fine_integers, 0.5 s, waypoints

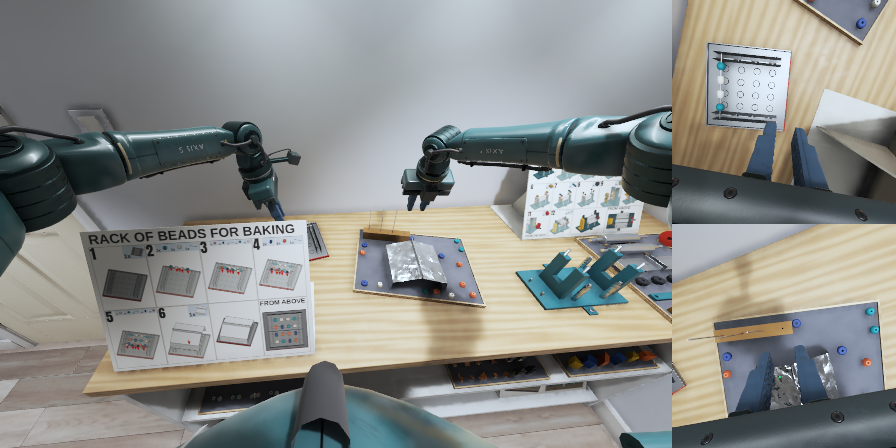R 641 -247 173, 29 -4 -96, -8 -100 2, 24. L 596 120 184, 3 -21 -98, -99 -13 0, 18. Base. Camera 114 -3 571, 76 -3 -65, -4 -100 0
64089,-24734,17257,30751,-1258,4624,2374,59612,12003,18390,22494,-19814,2404,1786,0,0,0

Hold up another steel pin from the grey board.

64084,-24774,17250,30761,-1260,4630,2374,60103,9445,18397,22075,-20230,2348,1786,3,12,413
